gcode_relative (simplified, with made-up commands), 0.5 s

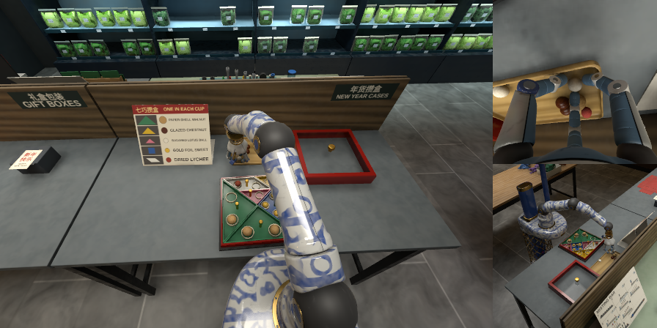R 686 148 23, 21 -6 -98, 70 71 10, 28, tips 0 -22 146, 19 11 147, -19 11 146. Base. Camera 18 147 750, 65 -3 -76, -5 -100 0

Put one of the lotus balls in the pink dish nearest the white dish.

G91 G1 X0.3 Y0.2 Z-0.5 A0.0 B0.0 C0.0 S17.6
M100 (thumb) 0.0 4.5 0.0
M100 (index) -5.1 -2.6 -0.6
M100 (middle) 4.2 -2.1 0.0
